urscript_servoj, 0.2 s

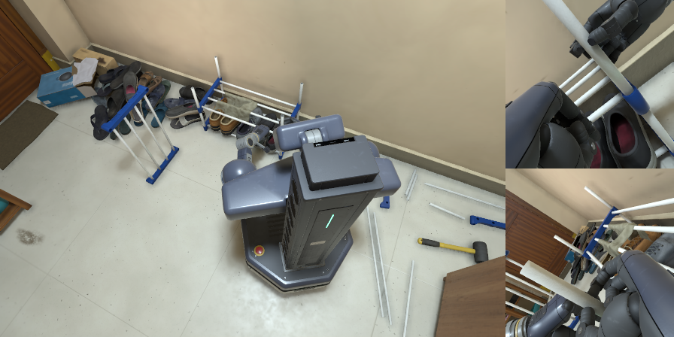R joints 22 21 -24 59 102 -66 -7, 526 -25 321, -21 98 3, 97 21 -9, 3, tips 17 33 107, 19 56 108, 6 45 62, -10 43 56, -22 42 51. L joints 7 10 -16 87 37 -50 -42, 530 46 240, 25 -22 -94, -72 61 -34, 0, tips 21 -44 81, 17 -48 124, 7 -43 74, -10 -40 66, -23 -39 60. Torso joints 19. Base. Camera -383 186 1586, 48 -2 -88, -15 -99 -5
servoj([0.3824, 0.3582, -0.4270, 1.0355, 1.7839, -1.1518, -0.1253]) # right
rq_move(248) # right
set_thumb([0.017, 0.033, 0.107]) # right
set_index([0.019, 0.056, 0.108]) # right
set_middle([0.006, 0.045, 0.062]) # right
set_ring([-0.010, 0.043, 0.056]) # right
set_little([-0.022, 0.042, 0.051]) # right
servoj([0.1164, 0.1775, -0.2741, 1.5260, 0.6471, -0.8750, -0.7266]) # left
rq_move(255) # left
set_thumb([0.021, -0.044, 0.081]) # left
set_index([0.017, -0.048, 0.124]) # left
set_middle([0.007, -0.043, 0.074]) # left
set_ring([-0.010, -0.040, 0.066]) # left
set_little([-0.023, -0.039, 0.060]) # left
set_torso([0.019])
set_base([0.000, 0.000, 0.0000])

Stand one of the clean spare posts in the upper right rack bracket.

servoj([0.3816, 0.3531, -0.4211, 1.0335, 1.7954, -1.1675, -0.1699]) # right
rq_move(255) # right
set_thumb([0.019, 0.048, 0.098]) # right
set_index([0.024, 0.034, 0.091]) # right
set_ring([-0.010, 0.043, 0.055]) # right
set_index([0.018, -0.047, 0.124]) # left
set_ring([-0.010, -0.040, 0.067]) # left
set_little([-0.022, -0.039, 0.060]) # left
